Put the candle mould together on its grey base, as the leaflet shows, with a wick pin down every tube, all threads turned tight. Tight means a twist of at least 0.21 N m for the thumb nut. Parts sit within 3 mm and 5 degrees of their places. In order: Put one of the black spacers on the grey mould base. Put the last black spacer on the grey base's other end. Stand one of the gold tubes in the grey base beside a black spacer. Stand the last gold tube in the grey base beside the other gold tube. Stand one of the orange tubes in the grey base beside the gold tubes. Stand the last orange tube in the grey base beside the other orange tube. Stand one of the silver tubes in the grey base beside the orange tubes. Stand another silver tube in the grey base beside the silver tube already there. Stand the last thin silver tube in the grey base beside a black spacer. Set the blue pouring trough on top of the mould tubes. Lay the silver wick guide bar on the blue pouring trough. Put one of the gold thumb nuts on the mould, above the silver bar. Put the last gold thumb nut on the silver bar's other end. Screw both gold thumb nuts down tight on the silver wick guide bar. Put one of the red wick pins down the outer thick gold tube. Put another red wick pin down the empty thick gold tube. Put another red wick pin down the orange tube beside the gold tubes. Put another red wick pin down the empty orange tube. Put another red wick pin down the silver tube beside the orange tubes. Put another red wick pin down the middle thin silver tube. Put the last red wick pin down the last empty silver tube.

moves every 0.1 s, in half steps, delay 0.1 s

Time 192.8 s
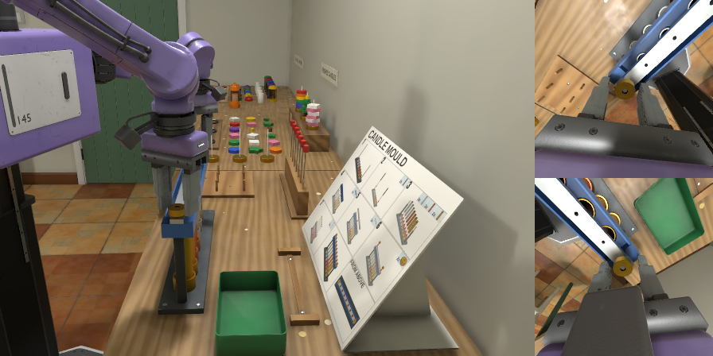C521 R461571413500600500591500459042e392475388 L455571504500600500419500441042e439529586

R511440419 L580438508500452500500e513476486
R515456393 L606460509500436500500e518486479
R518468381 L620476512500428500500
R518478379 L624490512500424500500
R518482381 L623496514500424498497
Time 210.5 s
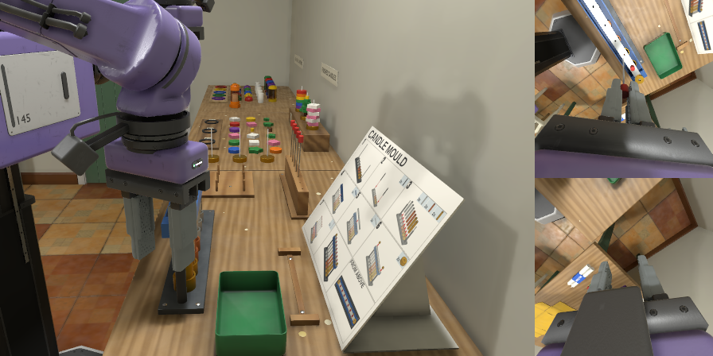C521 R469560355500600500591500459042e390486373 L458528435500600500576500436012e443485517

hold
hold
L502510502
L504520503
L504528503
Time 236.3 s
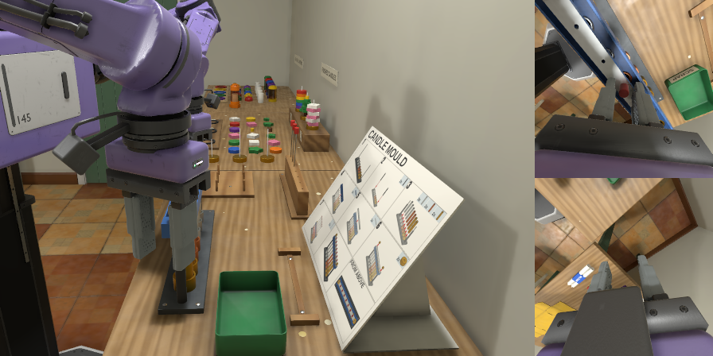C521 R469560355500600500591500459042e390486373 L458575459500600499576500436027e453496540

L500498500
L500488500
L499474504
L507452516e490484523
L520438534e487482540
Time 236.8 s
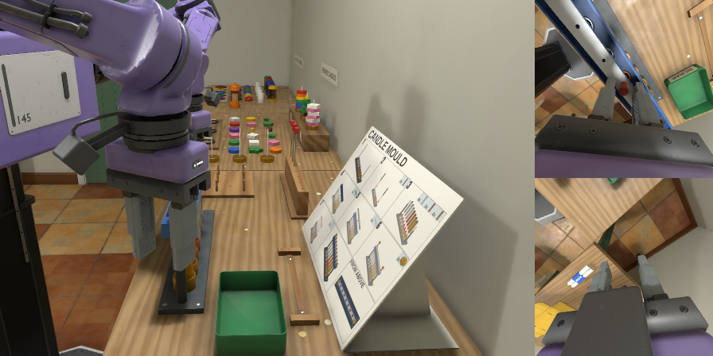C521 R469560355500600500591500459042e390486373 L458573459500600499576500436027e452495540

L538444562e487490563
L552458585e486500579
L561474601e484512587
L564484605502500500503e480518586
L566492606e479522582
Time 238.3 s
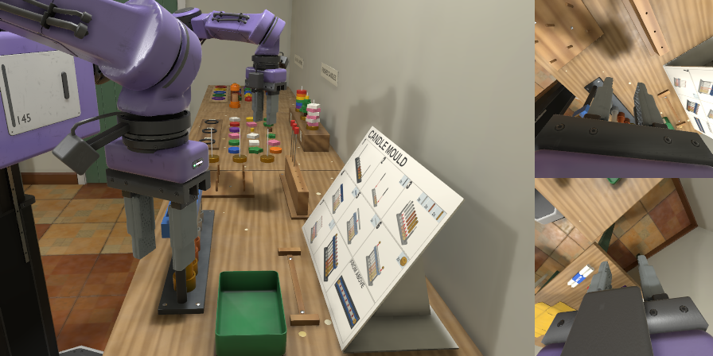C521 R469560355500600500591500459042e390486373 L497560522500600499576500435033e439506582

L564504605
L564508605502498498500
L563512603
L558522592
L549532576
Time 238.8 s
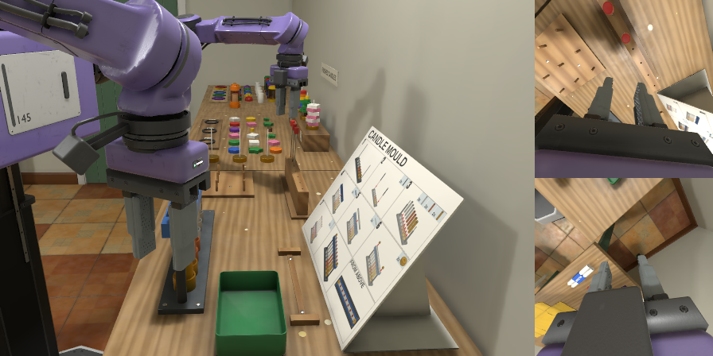C521 R469560355500600500591500459042e390486373 L512561546500600499577500436033e438509585

L532536548
L514532521
L504520503
hold
L498502498
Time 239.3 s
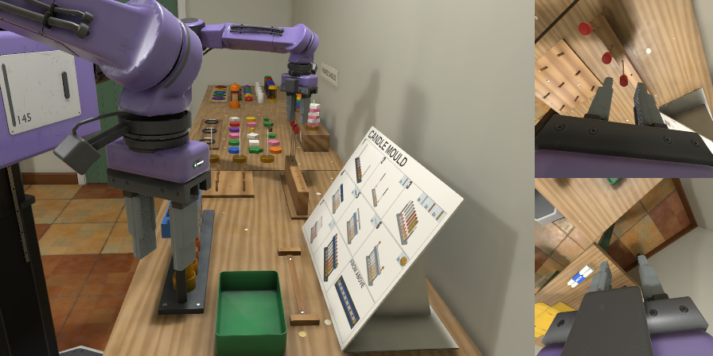C521 R469560355500600500591500459042e390486373 L519568557500600500577500436033e439512584

hold
hold
L500506500e502508500
L500514500e504514501
L500530500e502516502
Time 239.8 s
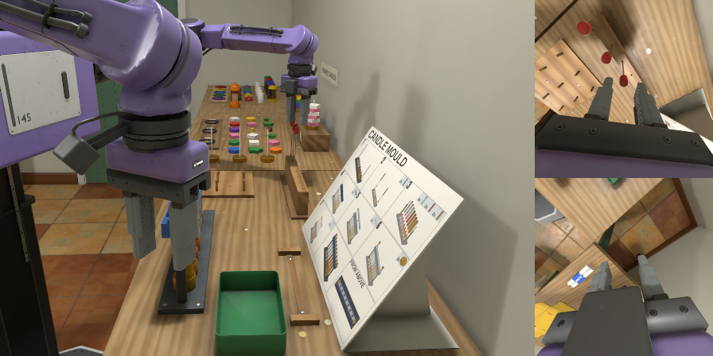C521 R469560355500600500591500459042e390486373 L519568556500600500577500436033e439512584

L500538500500500500490
L500536500
L500526500
hold
hold
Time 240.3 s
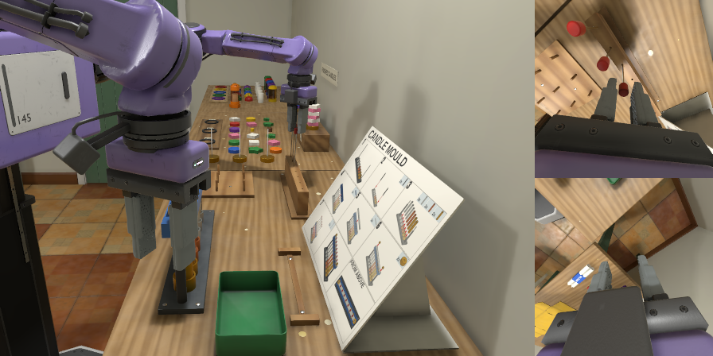C521 R469560355500600500591500459042e390486373 L519576557500600500577500436023e440515584

hold
L500500500500500500482
hold
hold
hold
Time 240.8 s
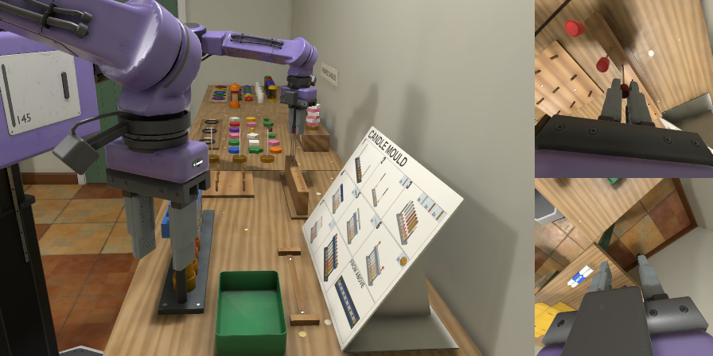C521 R469560355500600500591500459042e390486373 L519576557500600500577500436013e440515584

L500498498
L500488498
L500472500
L500444500
L500418500
L497396495
L494386491
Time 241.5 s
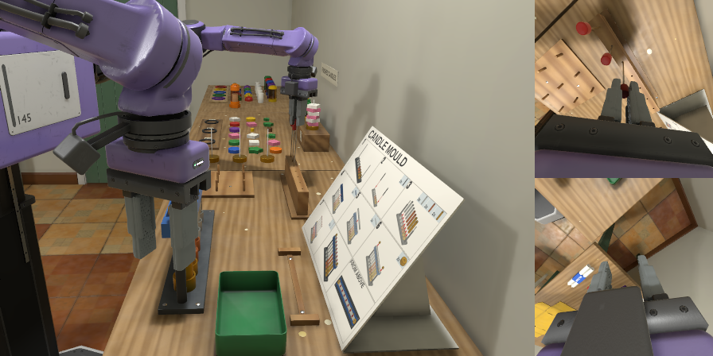C521 R469560355500600500591500459042e390486373 L519567557500600500577500436013e439512584

L477392469
L461406446e488466498
L445426425e487474502
L439440414
L434454407
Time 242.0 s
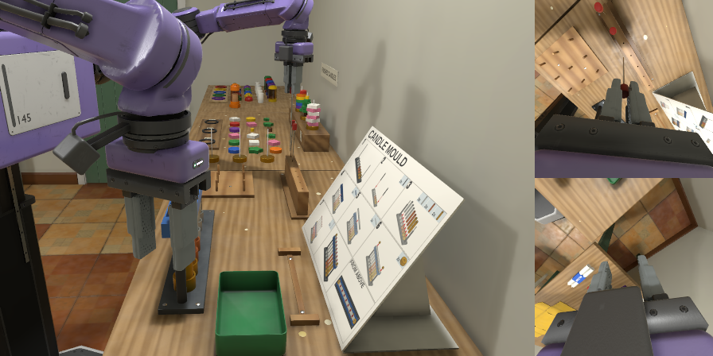C521 R469560355500600500591500459042e390486373 L513544548501600500577499436012e437504583

L432462404
L429468402
L429470402
L429472402e500470480
L429472400e503470474
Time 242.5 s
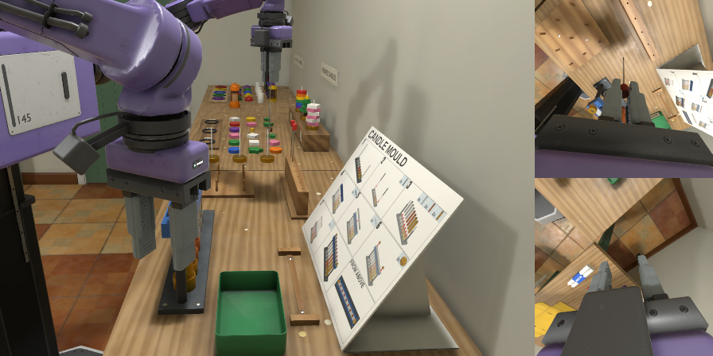C521 R469560355500600500591500459042e390486373 L497535526501600500577500436012e435497581

L429472400
L429474400
L429474400
L427474401
L429474402e503460448
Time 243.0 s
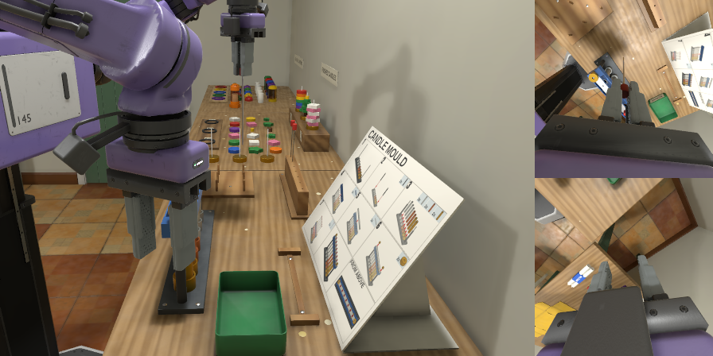C521 R469560355500600500591500459042e390486373 L481528504500600500577500436012e436488573

L429476400e505462442
L429480400e503464438
L429486402
L435498409
L443510421
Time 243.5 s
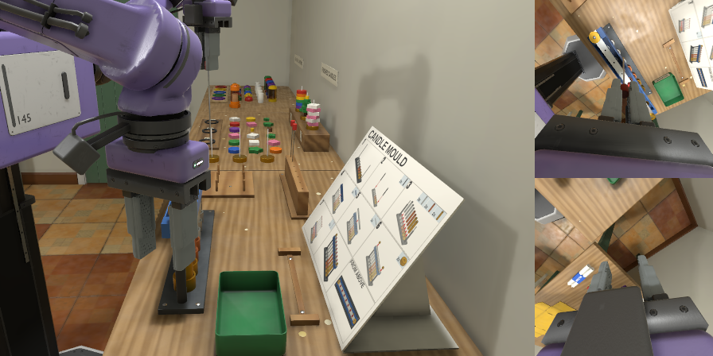C521 R469560355500600500591500459042e390486373 L464523481500600501577500436012e436478559

L465522449
L484528477
L498522498
hold
hold
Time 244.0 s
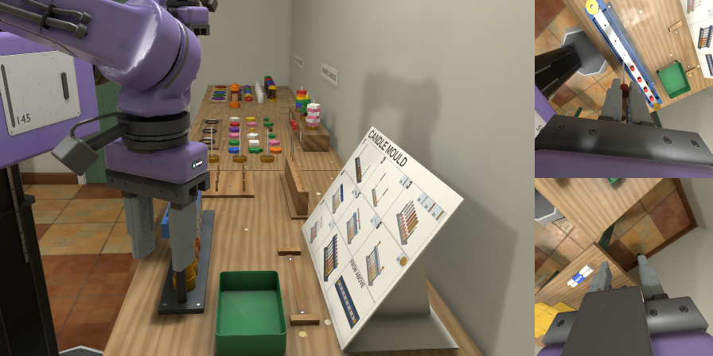C521 R469560355500600500591500459042e390486373 L456527470500600500577500436012e436476551

hold
hold
L502510498
L502520500498500500500
L502530500e513516506
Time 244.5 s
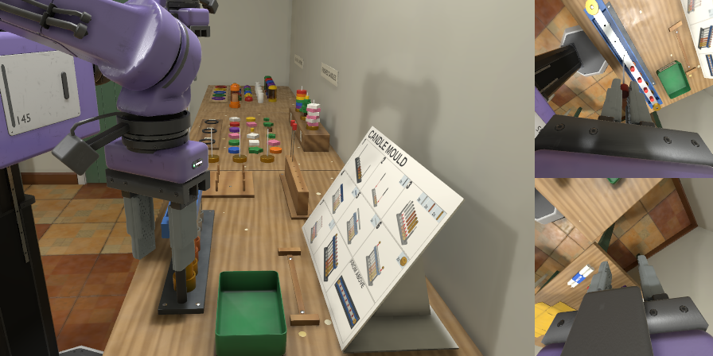C521 R469560355500600500591500459042e390486373 L456528470500600500577500436012e437476552

L502532500e515518507
L500534500
L500538500
L500558500
L500580502
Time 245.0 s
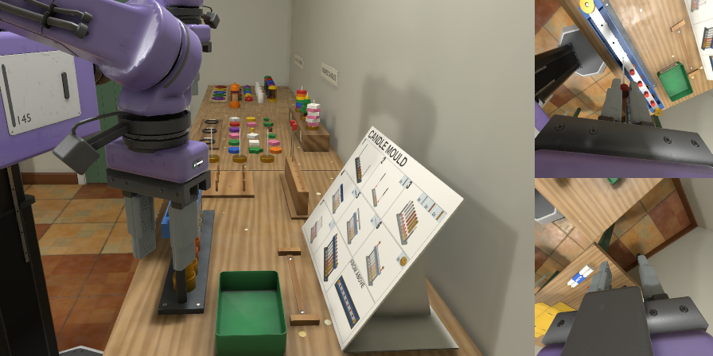C521 R469560355500600500591500459042e390486373 L457536470500600499577499436012e439479553

L500598502e528536501
L500604500e531540499
L500604500e529542495
L498596500e525538494
L498572500
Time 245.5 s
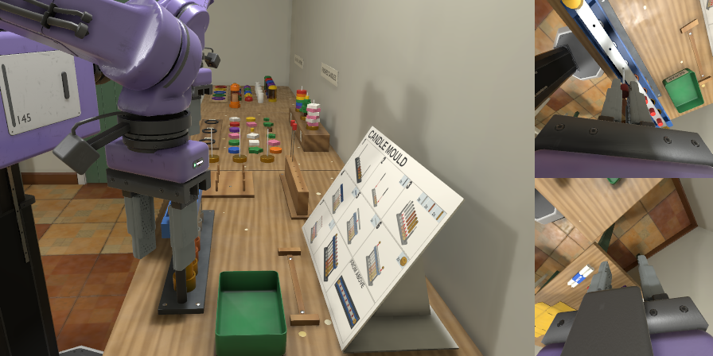C521 R469560355500600500591500459042e390486373 L457557470500600499577500436012e445487552

L498548500
L500524502
hold
L500500500
hold
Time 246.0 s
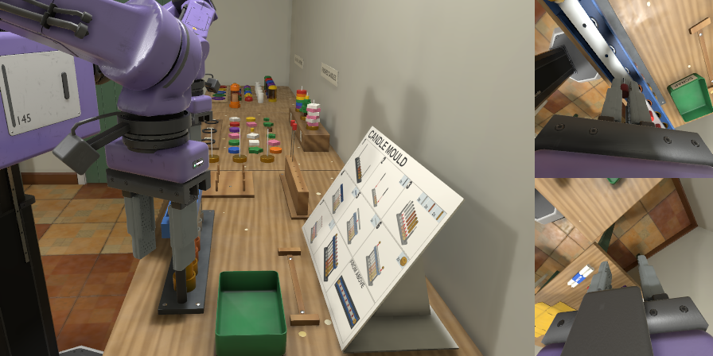C521 R469560355500600500591500459042e390486373 L457568470500600499577499436012e448491551

hold
hold
L502506502
L502514502
L502522502
L500526500
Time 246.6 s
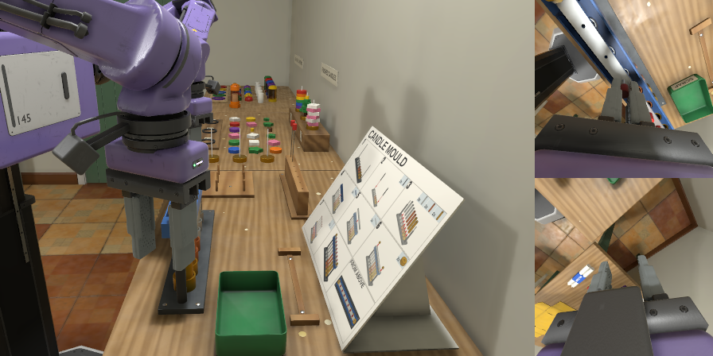C521 R469560355500600500591500459042e390486373 L457570470500600499577499436012e448492551

L500526500
L500522500
hold
hold
hold
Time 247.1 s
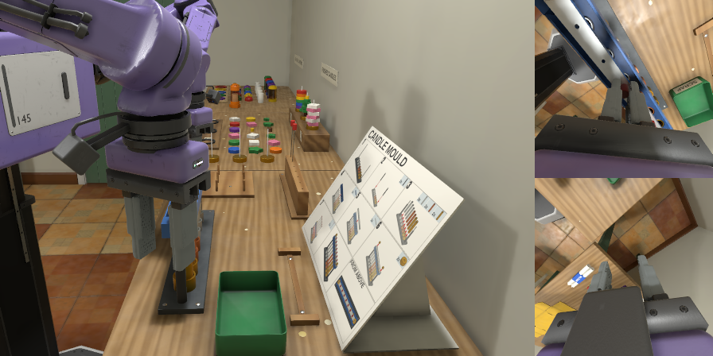C521 R469560355500600500591500459042e390486373 L457574470500600499577499436012e450494550

L500500500500500500515
hold
hold
hold
hold
L498488502
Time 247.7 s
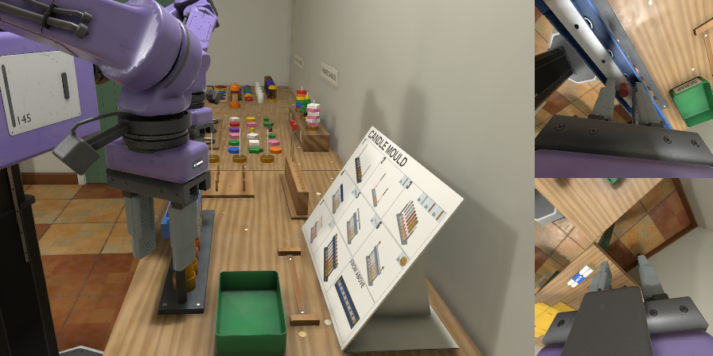C521 R469560355500600500591500459042e390486373 L457574470500600499577499436027e450494550

L499474504
L509452516e488488522
L521440532e483490540
L538444560e478498563
L552458585e476508577
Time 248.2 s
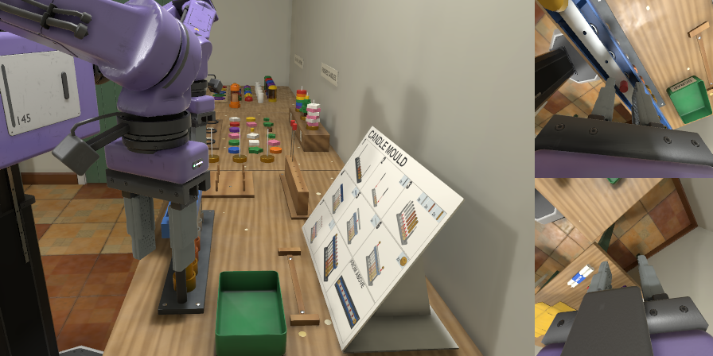C521 R469560355500600500591500459042e390486373 L458567473500600499577499436027e448492554

L561474601e474520585
L564484605502500500503e473528580
L564492605
L564496605
L566498606
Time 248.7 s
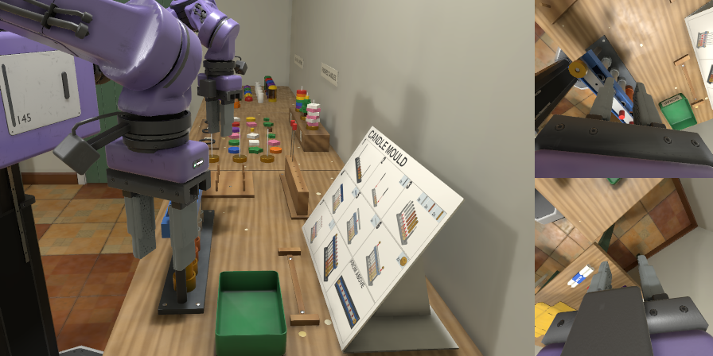C521 R469560355500600500591500459042e390486373 L472561494500600499577499436030e442496573

L566500606
L566500606
L566498606e478536541
L566500606
L566500606
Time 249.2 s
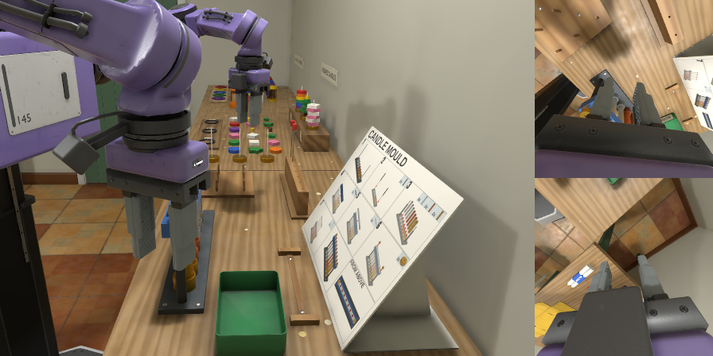C521 R469560355500600500591500459042e390486373 L487560518500600499577500436030e435503585

L566500608
L566500608502500498503
L566502608
L566504606
L566506604
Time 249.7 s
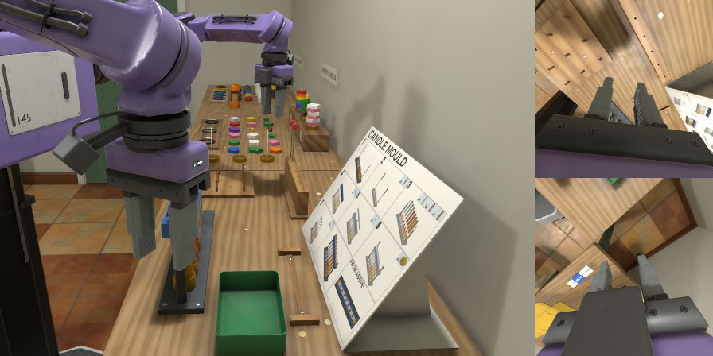C521 R469560355500600500591500459042e390486373 L502560543500600499577500436033e432508589

L565512601
L558522594e518516489
L549532578
L531536550
L514534521
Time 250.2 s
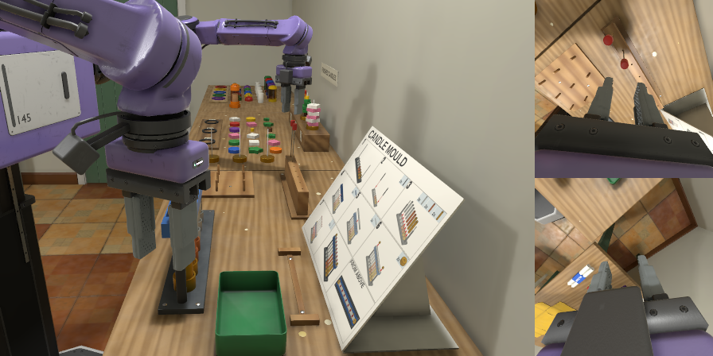C521 R469560355500600500591500459042e390486373 L516564565500600499577500436033e435511588

L503522505
hold
hold
hold
hold
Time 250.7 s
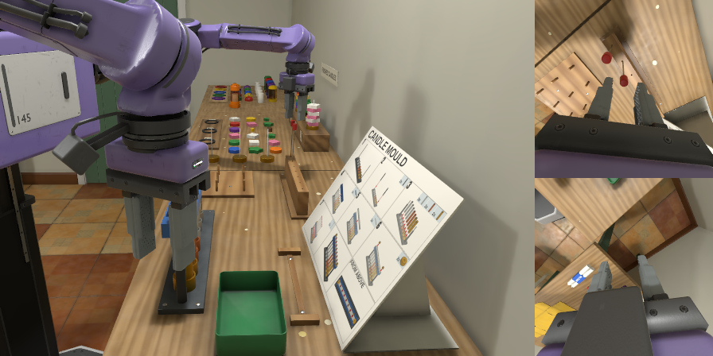C521 R469560355500600500591500459042e390486373 L518568568500600500577500436033e436512587

L500508498
L500516498
L500530498
L500538500500500500490
L500536500
L500526502
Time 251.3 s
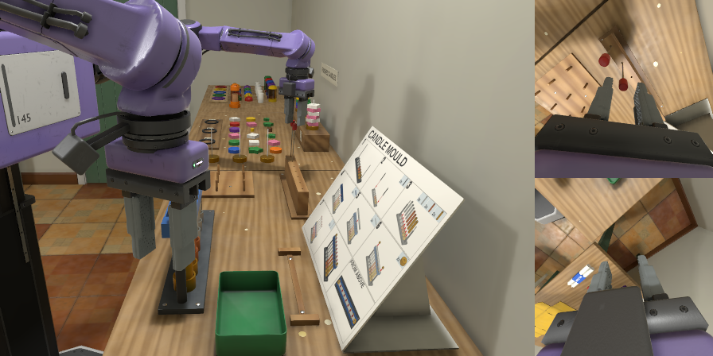C521 R469560355500600500591500459042e390486373 L518573567500600500577500436032e436513587

L500514500
hold
hold
hold
L500498500500500500482
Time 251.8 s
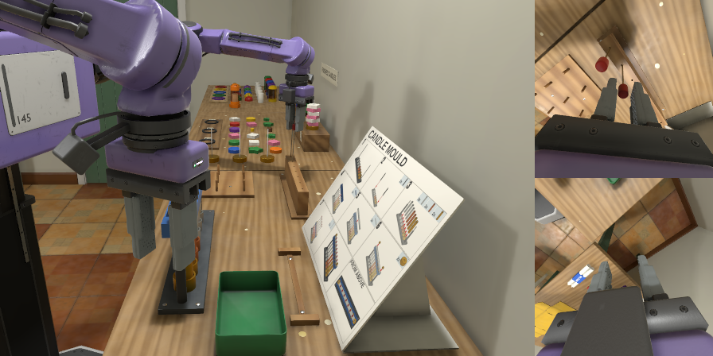C521 R469560355500600500591500459042e390486373 L518576568500600500577500436023e437514587

hold
hold
hold
L500494500
L500482500
L500458500
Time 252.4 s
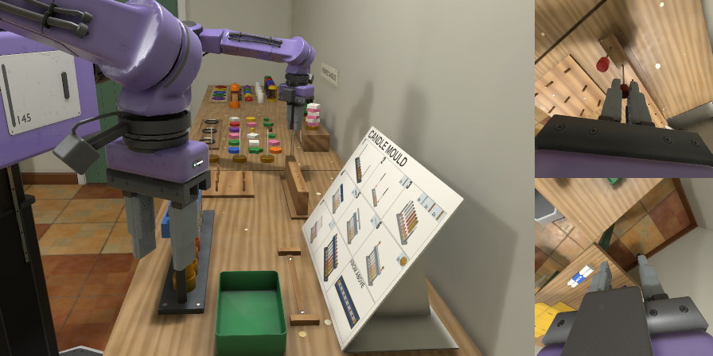C521 R469560355500600500591500459042e390486373 L518576568500600500577500436013e437514587

L500430498
L501406496
L497388495
L487388481e495468493
L469398458e487474502
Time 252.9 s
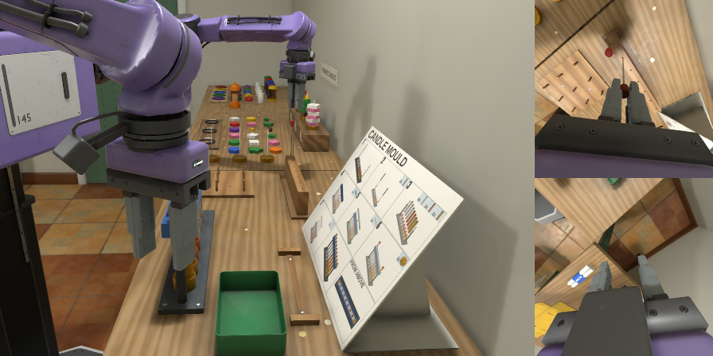C521 R469560355500600500591500459042e390486373 L518557567500600500577500436013e436509586

L451416434
L440432418
L433448409
L432458404
L430464402
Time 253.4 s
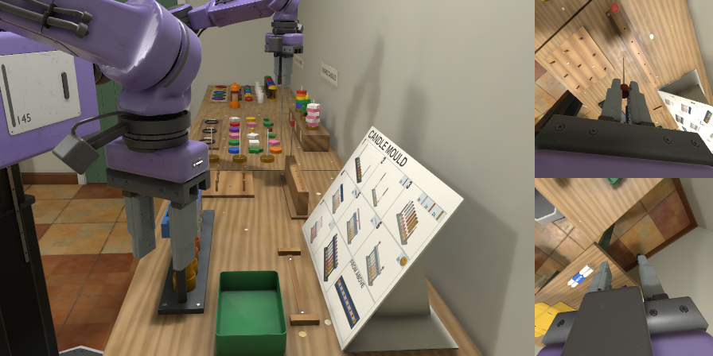C521 R469560355500600500591500459042e390486373 L506540551501600500577499436012e432503587

L429468402
L429470402
L427472401e499470484
L427474401e502470480
L427474399e503466474
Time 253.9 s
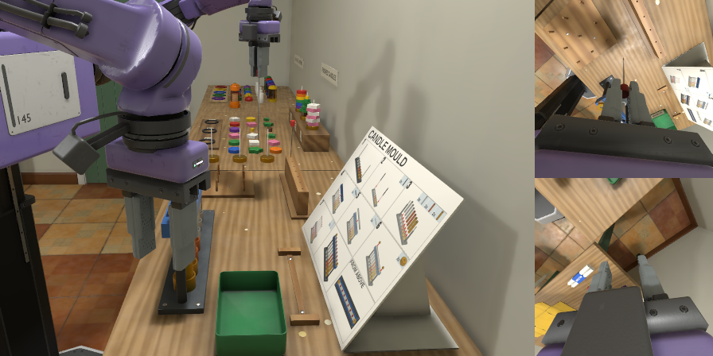C521 R469560355500600500591500459042e390486373 L489532528501600500577500436012e430496586

L429474400
L429474400
L427474399
L427474399
L427478399e504456446
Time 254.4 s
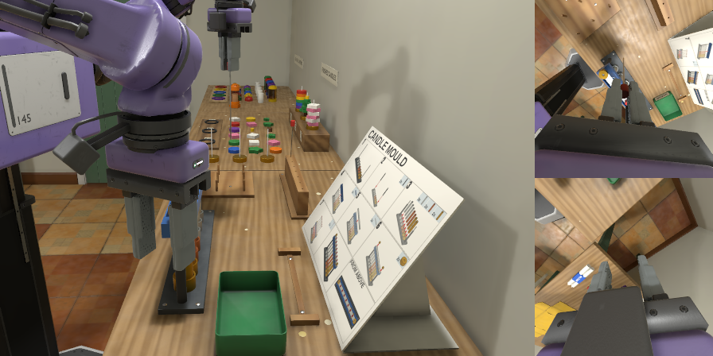C521 R469560355500600500591500459042e390486373 L473526506501600500577500436012e430486578

L427482399e506458442
L430492404e506464442
L437506411
L453520433
L472528462
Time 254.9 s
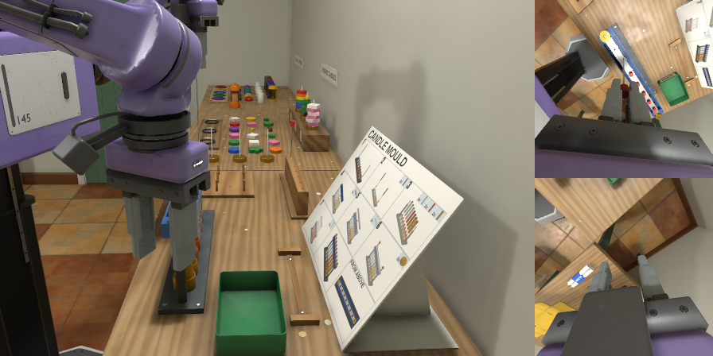C521 R469560355500600500591500459042e390486373 L457524484501600501577500436012e431476565

L490526488
L498516500
hold
hold
hold
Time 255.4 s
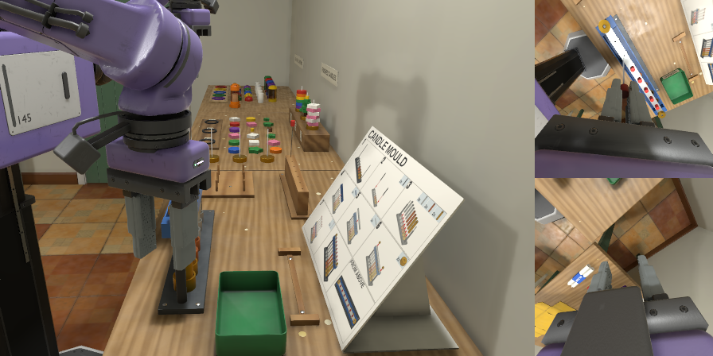C521 R469560355500600500591500459042e390486373 L455528482500600500577500436012e432476562

hold
hold
L504510501
L504520501
L504530501
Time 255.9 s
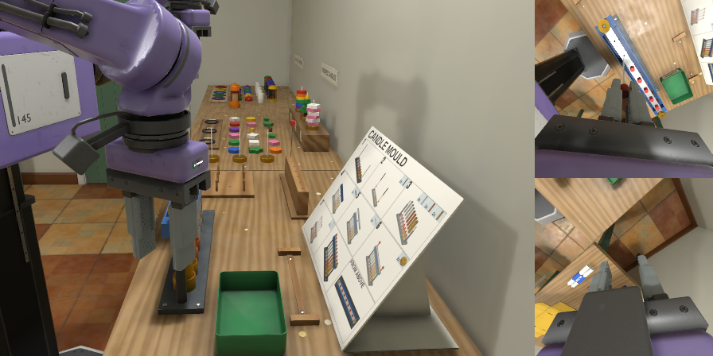C521 R469560355500600500591500459042e390486373 L455529481500600500577500436012e432476562

L502532500
L502534500
L500538500
L500558502
L498580502e525532507
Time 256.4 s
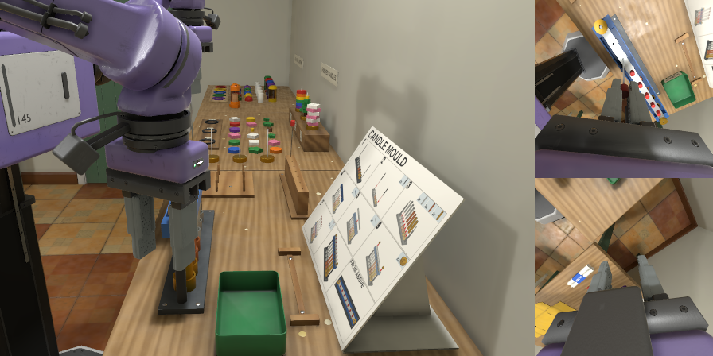C521 R469560355500600500591500459042e390486373 L456537481500600500577500436012e434478562

L500598502
L500604500
L500604500
L500596500
L500574502e523530498
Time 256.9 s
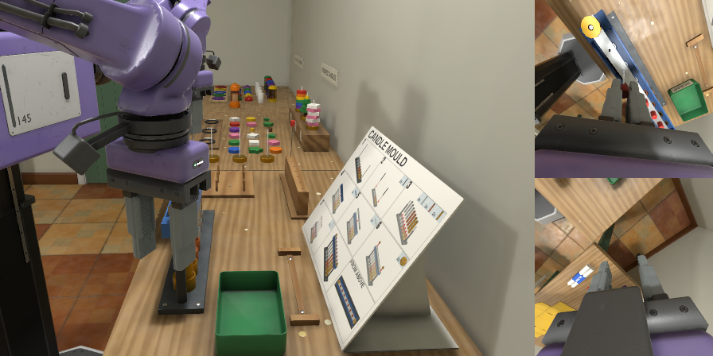C521 R469560355500600500591500459042e390486373 L456560481500600500577500436012e441486562

L500548502
L500524502
hold
hold
hold
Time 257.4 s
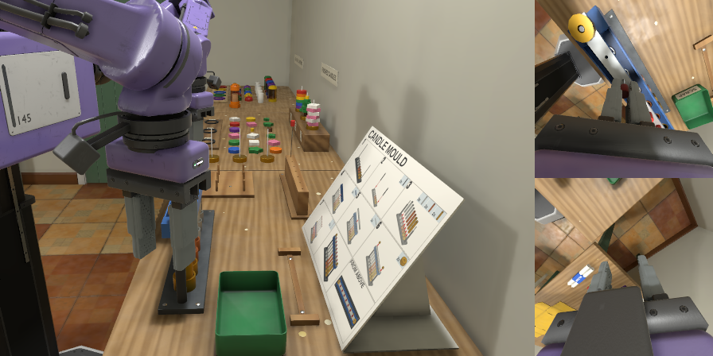C521 R469560355500600500591500459042e390486373 L456568482500600500577500436012e444490562

L498506500
L498514500
L498522500
L500524500
L500524500
L500520500
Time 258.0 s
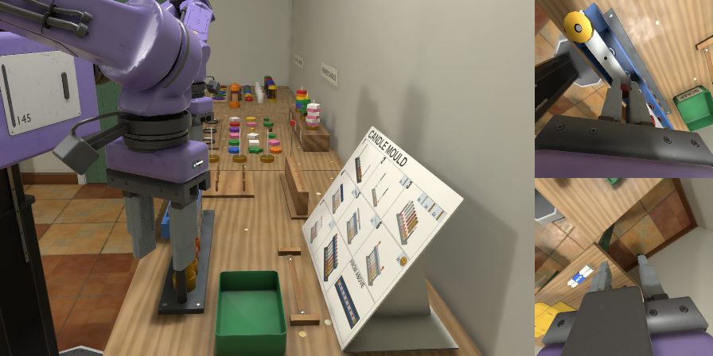C521 R469560355500600500591500459042e390486373 L456572482500600500577500436012e445491561

L500512500
hold
hold
hold
L500500502500500500515
hold
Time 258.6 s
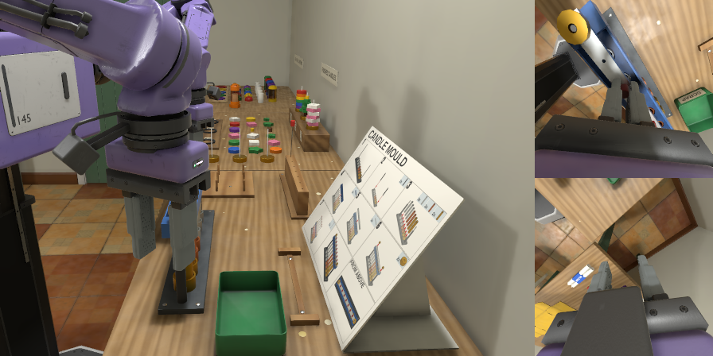C521 R469560355500600500591500459042e390486373 L456574482500600500577500436012e446492560

hold
hold
L500494500
L500482500
L505464507
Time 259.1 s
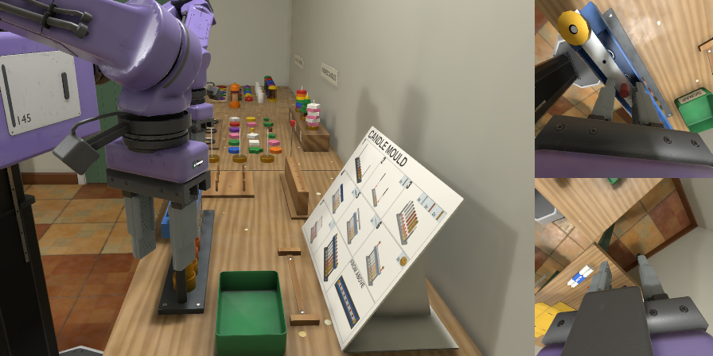C521 R469560355500600500591500459042e390486373 L456574482500600500577500436027e445492561

L514444521e480490531
L528440546e474502552
L546450573
L556466594
L563480603
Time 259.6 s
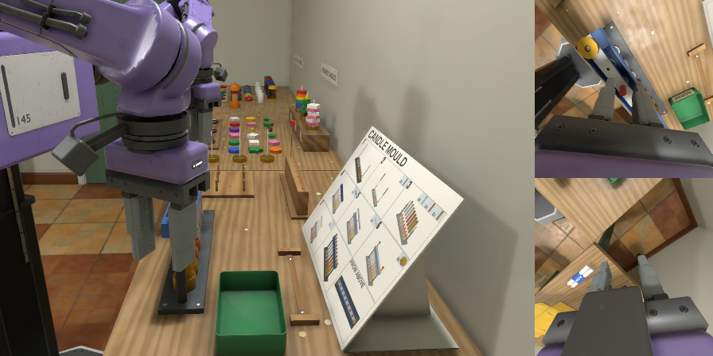C521 R469560355500600500591500459042e390486373 L460563489500600500577499436027e441491569

L564488605500500500503
L566494606e470546564
L566496606502500500500e472546556
L566500606e475544546
L566500608
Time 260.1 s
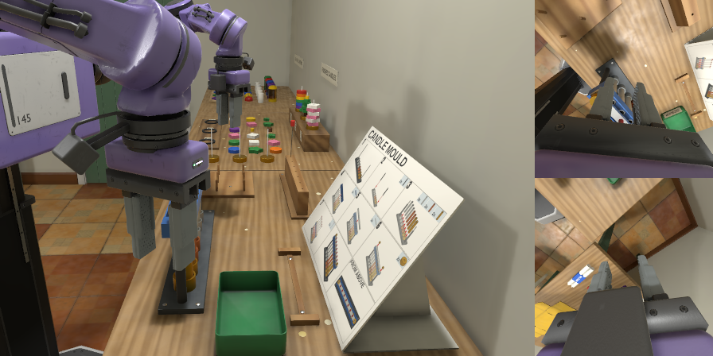C521 R469560355500600500591500459042e390486373 L475560513500600499577499436030e433500586

L566500608
L566500608
L566500606
L566500606
L566502606
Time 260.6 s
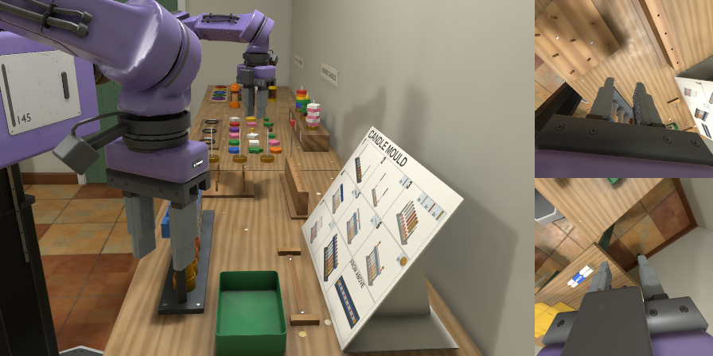C521 R469560355500600500591500459042e390486373 L491560537500600499577500436030e428508593

L566502608502500498503
L566502608
L566506606
L566508606e525506484
L563518599
